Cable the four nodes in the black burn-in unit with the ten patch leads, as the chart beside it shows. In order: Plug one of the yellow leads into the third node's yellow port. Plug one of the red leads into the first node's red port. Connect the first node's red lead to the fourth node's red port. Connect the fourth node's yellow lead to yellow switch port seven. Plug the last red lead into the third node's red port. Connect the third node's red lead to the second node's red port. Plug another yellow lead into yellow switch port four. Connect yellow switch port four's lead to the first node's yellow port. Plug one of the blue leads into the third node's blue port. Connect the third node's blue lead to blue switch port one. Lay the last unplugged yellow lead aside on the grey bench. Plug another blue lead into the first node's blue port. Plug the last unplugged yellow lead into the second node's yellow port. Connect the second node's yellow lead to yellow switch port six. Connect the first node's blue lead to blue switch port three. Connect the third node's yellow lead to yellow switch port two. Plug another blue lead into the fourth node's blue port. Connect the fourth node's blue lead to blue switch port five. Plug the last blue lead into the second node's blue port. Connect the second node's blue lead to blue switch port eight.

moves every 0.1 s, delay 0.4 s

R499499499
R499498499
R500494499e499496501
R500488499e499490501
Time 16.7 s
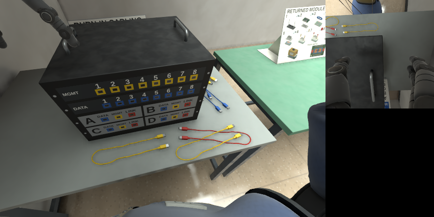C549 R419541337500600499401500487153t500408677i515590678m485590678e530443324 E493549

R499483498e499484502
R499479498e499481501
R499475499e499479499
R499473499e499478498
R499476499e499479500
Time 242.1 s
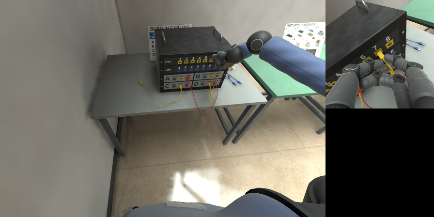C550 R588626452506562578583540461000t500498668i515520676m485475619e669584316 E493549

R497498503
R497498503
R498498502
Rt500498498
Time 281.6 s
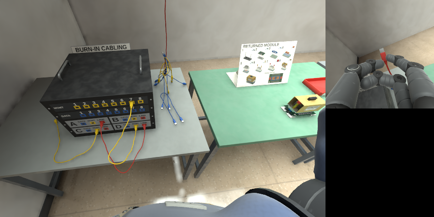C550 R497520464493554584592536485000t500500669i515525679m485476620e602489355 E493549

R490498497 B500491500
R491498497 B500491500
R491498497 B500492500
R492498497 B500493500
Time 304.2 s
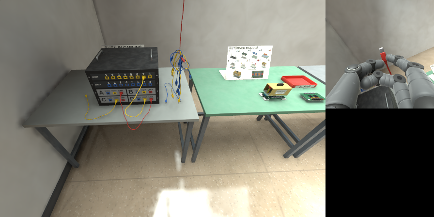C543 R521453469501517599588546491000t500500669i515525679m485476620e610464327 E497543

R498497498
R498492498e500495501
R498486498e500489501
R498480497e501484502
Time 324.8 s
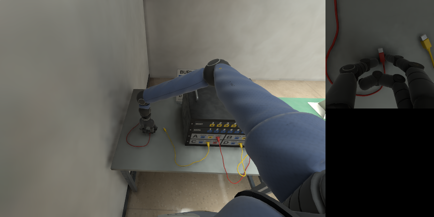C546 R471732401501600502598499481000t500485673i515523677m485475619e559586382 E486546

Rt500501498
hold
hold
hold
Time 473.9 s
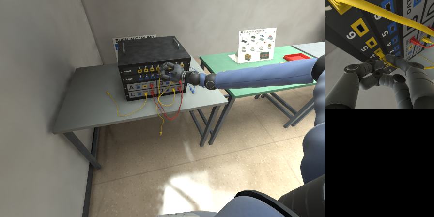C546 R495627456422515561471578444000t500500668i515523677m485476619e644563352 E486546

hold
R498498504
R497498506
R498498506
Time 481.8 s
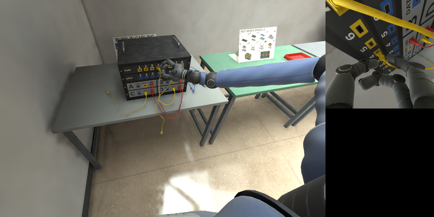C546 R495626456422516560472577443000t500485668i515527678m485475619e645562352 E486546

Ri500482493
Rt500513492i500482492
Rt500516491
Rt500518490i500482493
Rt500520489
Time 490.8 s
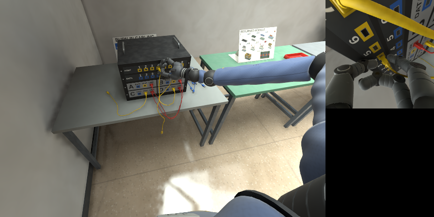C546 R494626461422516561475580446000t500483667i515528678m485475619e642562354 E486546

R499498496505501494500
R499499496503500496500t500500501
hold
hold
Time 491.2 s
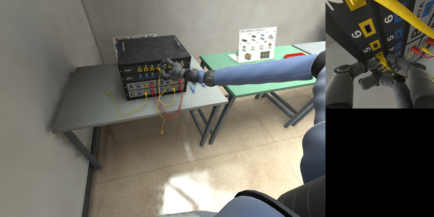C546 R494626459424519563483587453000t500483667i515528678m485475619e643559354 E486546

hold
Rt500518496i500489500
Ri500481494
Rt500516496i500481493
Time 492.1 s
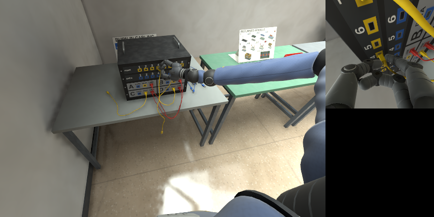C546 R494626458426520564488590457000t500495667i515522678m485475619e643558354 E486546

hold
hold
R499499498
R499498498
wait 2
R499497501
R498497504
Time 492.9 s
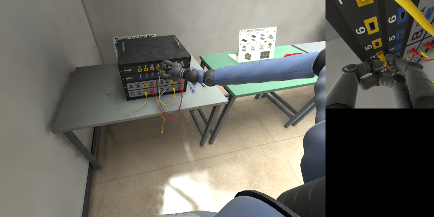C546 R494626458426520564488590457000t500497667i515523678m485475619e643558354 E486546

R498497504
hold
hold
hold
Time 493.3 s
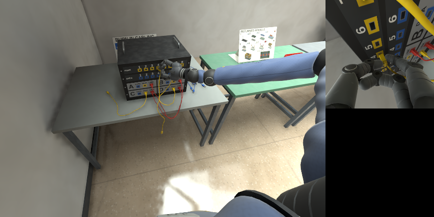C546 R494626458426520564488590457000t500498667i515523678m485475619e643558354 E486546

R498497503
R498496504
hold
R498497503501501500500
hold
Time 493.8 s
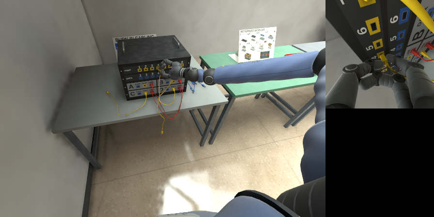C546 R494625459426521564488589457000t500499666i515525678m485475619e642557355 E486546

hold
R498498504
R497497505
hold
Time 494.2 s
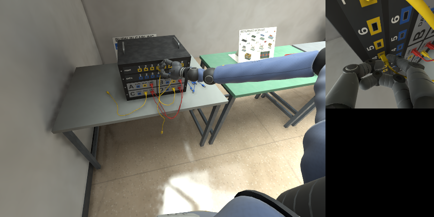C546 R494625459426521564488589457000t500500665i515526678m485475619e642557355 E486546

hold
hold
R498497505
R497496506
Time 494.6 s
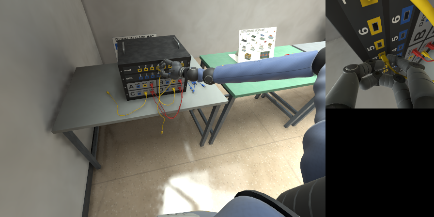C546 R494625460426521564488589457000t500501664i515527678m485475619e642557355 E486546

hold
hold
R498497503
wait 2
R498497504
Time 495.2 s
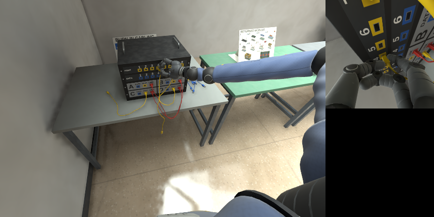C546 R493624461426521564488589457000t500502663i515528679m485475619e641557355 E486546

R497497505
R497497506
hold
R498497504
hold
R498497503
R498497504
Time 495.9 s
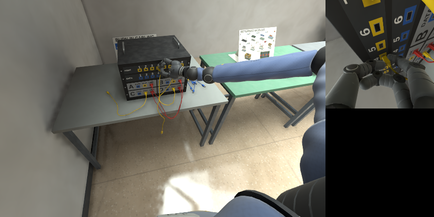C546 R493624461426521564488589457000t500503663i515528679m485475619e641557356 E486546

R497496505
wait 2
R498497505
hold
R498497504
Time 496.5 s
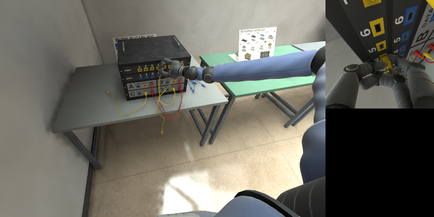C546 R493624462426521564488589457000t500503662i515529679m485475619e641557356 E486546

R499497499
R500497495
hold
R499496496
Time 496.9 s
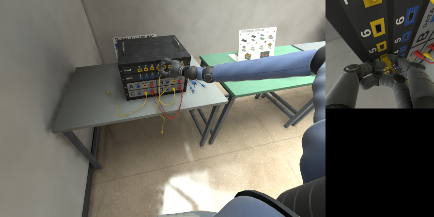C546 R493624462426521564488589457000t500503662i515529679m485475619e641557356 E486546

hold
hold
hold
Rt500489507i500498499
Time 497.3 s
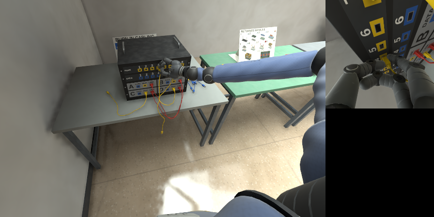C546 R493624461426521564487589457000t500502664i515528679m485475619e642557354 E486546

Rt500483507i500497498
R500497498t500486504i500497497
Rt500487502
Ri500492496
Rt500496500i500490496
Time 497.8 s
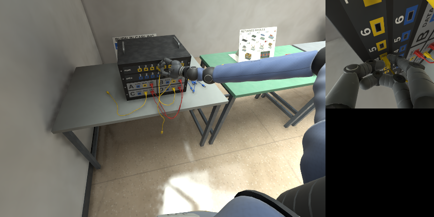C546 R493624460426520564488590457000t500501665i515528679m485475619e642557354 E486546

Ri500487497
Rt500503497i500486498
Rt500502499i500488499
Rt500501500i500489500
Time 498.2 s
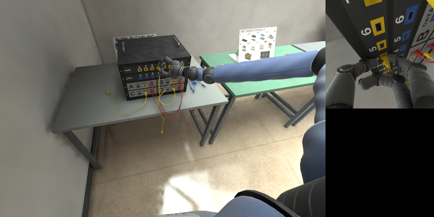C546 R493624460426520564487590458000t500483670i515529678m485475619e642557354 E486546

Rt500499501i500489499
Rt500499501i500488498
Rt500499501i500488496
R499498497498499503500i500489496
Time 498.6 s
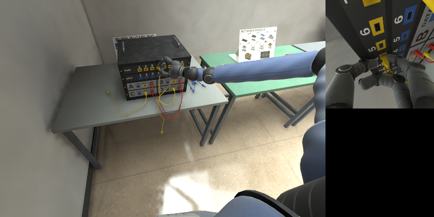C546 R494624460426520564488590457000t500484668i515527678m485475619e642557354 E486546

R501499494495499507500i500491496e501504499
R502499492493499509500i500494496e503507497
R503500491493499509500i500496496e504510496
R503501491493499509500i500498497e506509495
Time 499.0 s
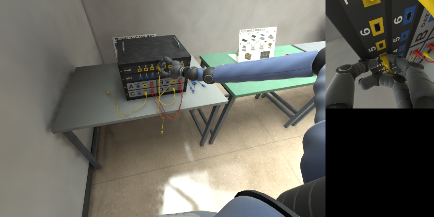C546 R494624460426521564487589457000t500483670i515526679m485475619e642557354 E486546

R502501492493500508500i500501499
R500500495496500505500i500505502
Ri500506503
Ri500503502
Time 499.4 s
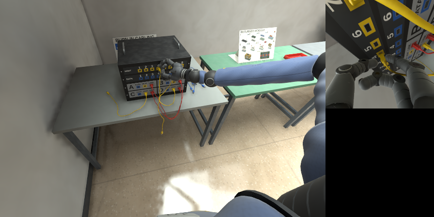C546 R495626457423517561477582448000t500483670i515523676m485475619e644560353 E486546

Ri500500501
Rt500501499i500498500
hold
Rt500502499
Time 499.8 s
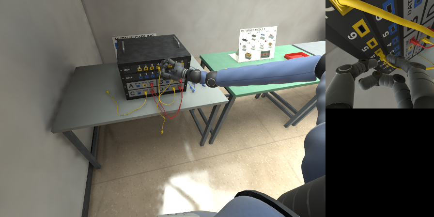C546 R495624456422516560472578444000t500483670i515528678m485475619e645560352 E486546

hold
R500499498
R500501498
hold
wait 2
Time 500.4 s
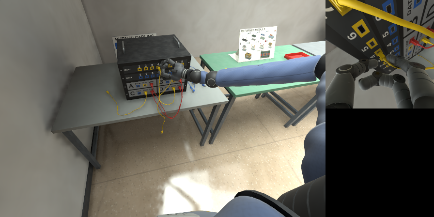C546 R495624456422516560472578444000t500485669i515527678m485475619e645560352 E486546

Rt500517496i500491501
Ri500481493
Rt500513497i500481493
Rt500507497i500481493
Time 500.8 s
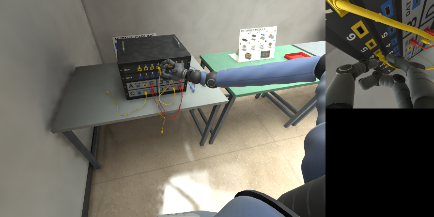C546 R495625456422516560472578444000t500485669i515527678m485475619e645561352 E486546

Rt500512493i500482493
R499499500t500514492
Rt500516490
Rt500517490
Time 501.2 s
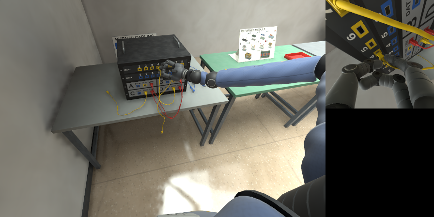C546 R495625456422516560472578444000t500496668i515520677m485475619e645560352 E486546

Rt500517490i500481492
Rt500517490
hold
hold
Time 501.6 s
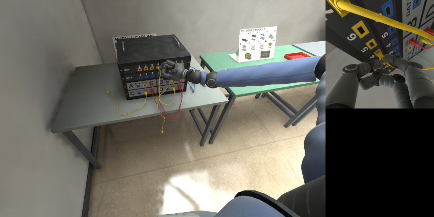C546 R495625456422515560472578444000t500498668i515521677m485475619e645561352 E486546

R498497501
R498496502
R498496502
hold
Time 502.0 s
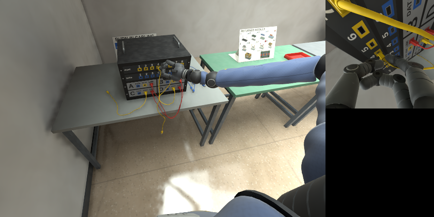C546 R495625456422515560472578444000t500500668i515523678m485475619e645561352 E486546

hold
R498497504
R497496507
hold
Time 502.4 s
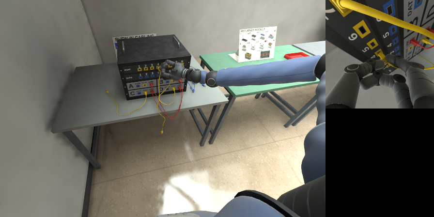C546 R495624457422516560472578444000t500501667i515525678m485476619e645560352 E486546

Rt500498498
Rt500493500
Rt500491500
Rt500495499
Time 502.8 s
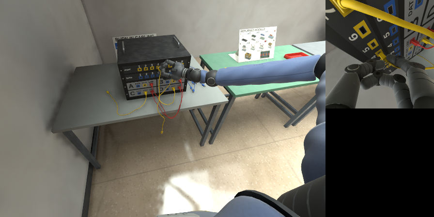C546 R495624458422516560473578443000t500502666i515526678m485476620e644560353 E486546

R498495506t500502496
R498496505501500501500t500511493
R498495504
hold
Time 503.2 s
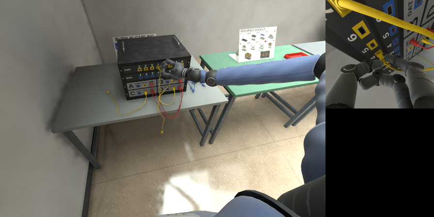C546 R495624458422517560473577443000t500493667i515520676m485475619e644560353 E486546

Rt500509495i500481493
hold
hold
R498497505
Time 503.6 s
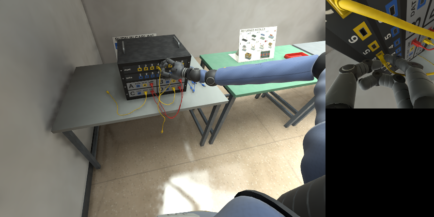C546 R495624459421516560472577443000t500494665i515520676m485475619e644560353 E486546

R498497508
hold
hold
R498497504
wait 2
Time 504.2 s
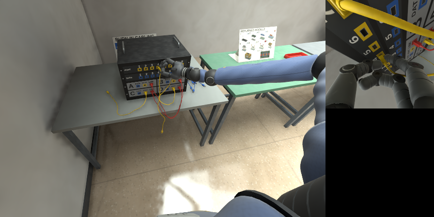C546 R495624460421516560472578443000t500495664i515521676m485475619e643560354 E486546

R498497506
R497496508
hold
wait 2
R498497505
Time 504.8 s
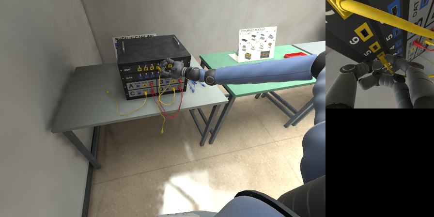C546 R494624461421516560472577443000t500496664i515522676m485475619e643560354 E486546

R498497507
R498497507
hold
hold
hold
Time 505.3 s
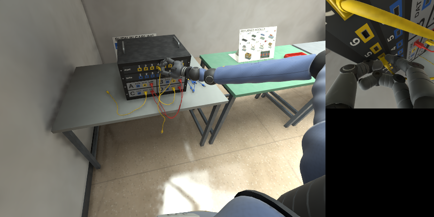C546 R494624462421516560473577443000t500496664i515522676m485475619e642560355 E486546

R497497505
R497497507
hold
R497497507
hold
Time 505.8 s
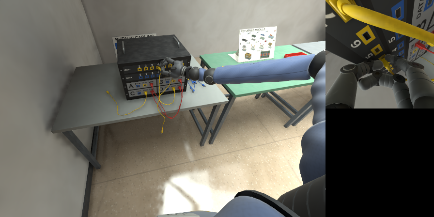C546 R494624463422516560472578443000t500497663i515523677m485475619e642561355 E486546

hold
R497497508
R497497509
hold
R496497509
hold
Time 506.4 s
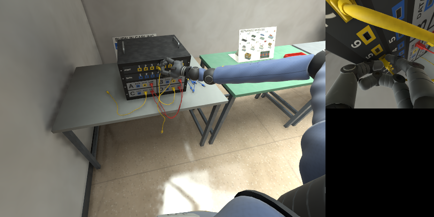C546 R494624464422516560472578443000t500498663i515523677m485475619e641561356 E486546

hold
R499500500e500500500
R500503492e504500497
R500502491
Rt500507496i500482493
Rt500505498i499495498
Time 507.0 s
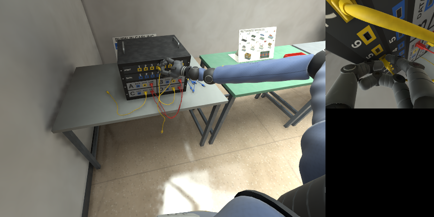C546 R494624464422516560472578443000t500498663i515524677m485475619e641561356 E486546

Rt500503498i499496498
Rt500502499i499497498
Ri498497498
hold
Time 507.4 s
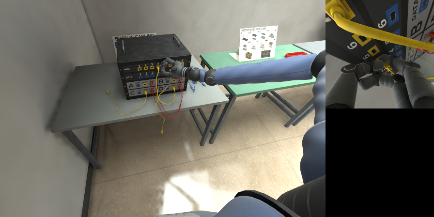C546 R495625461422516560472578443000t500499662i515512674m485475619e642560353 E486546

hold
hold
hold
hold
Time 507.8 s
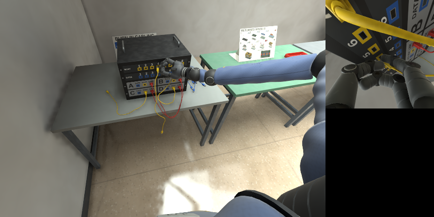C546 R495624460422515560472578444000t500500662i515512673m485475619e643560354 E486546

hold
hold
hold
hold
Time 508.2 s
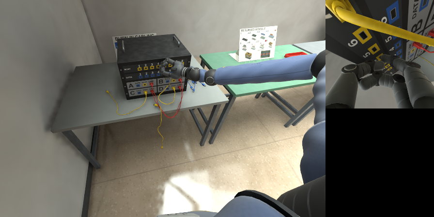C546 R495624461422515560472578444000t500500662i515512673m485475619e643560354 E486546

hold
hold
hold
hold
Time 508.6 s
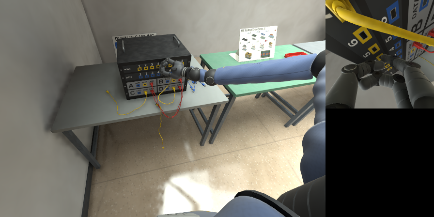C546 R495624461422515560472578444000t500500662i515512673m485475619e643560354 E486546

hold
hold
hold
hold
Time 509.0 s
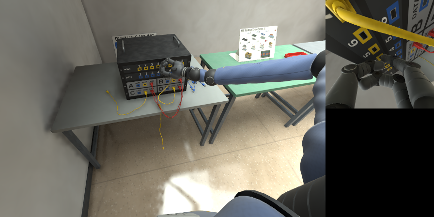C546 R495624461422515560472578444000t500500662i515512673m485475619e643560354 E486546

hold
hold
hold
hold
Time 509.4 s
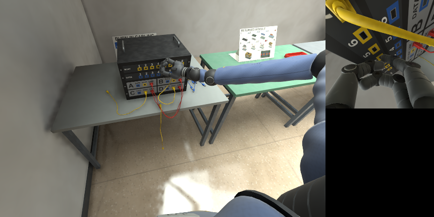C546 R495624461422515560472578444000t500500662i515512673m485475619e643560354 E486546

hold
hold
hold
hold
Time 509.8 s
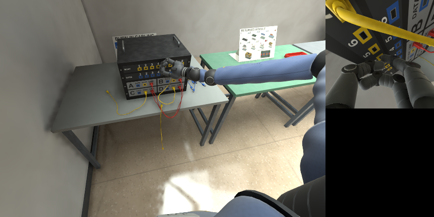C546 R495624461422515560472578444000t500500662i515512673m485475619e643560354 E486546

hold
hold
hold
hold
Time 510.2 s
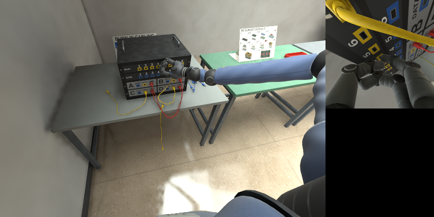C546 R495624461422515560472578444000t500500662i515512673m485475619e643560354 E486546

hold
hold
hold
hold
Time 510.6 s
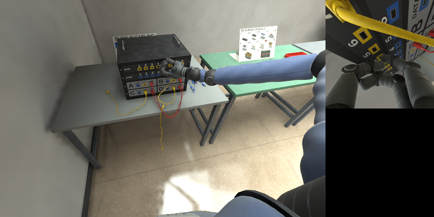C546 R495624461422515560472578444000t500500662i515512673m485475619e643560354 E486546

hold
hold
hold
hold
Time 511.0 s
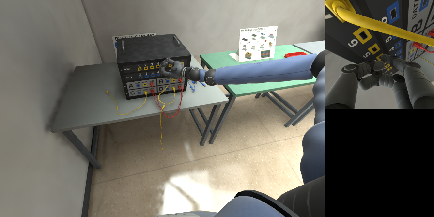C546 R495624461422515560472578444000t500500662i515512673m485475619e643560354 E486546

hold
hold
hold
hold
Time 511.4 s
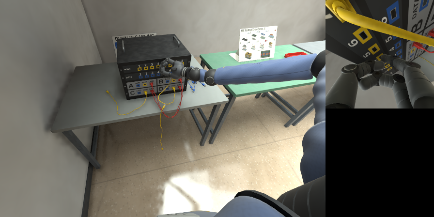C546 R495624461422515560472578444000t500500662i515512673m485475619e643560354 E486546

hold
hold
hold
hold
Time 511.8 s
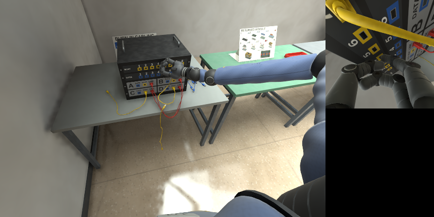C546 R495624461422515560472578444000t500500662i515512673m485475619e643560354 E486546

hold
hold
hold
hold
